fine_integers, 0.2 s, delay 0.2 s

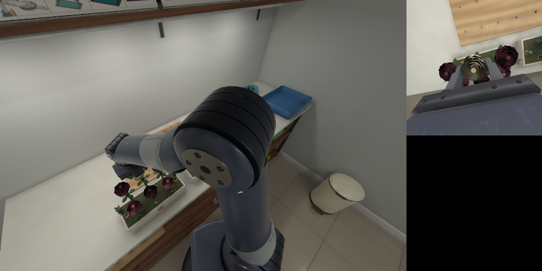R 354 371 242, 25 17 -95, 57 -82 0, 53. Base. Camera 20 146 774, 69 -8 -72, -11 -99 0
35443,37088,24161,-28801,-9054,-4511,5316,0,0,0

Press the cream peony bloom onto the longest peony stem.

35445,37068,23537,-28800,-9046,-4513,4333,10,-10,0
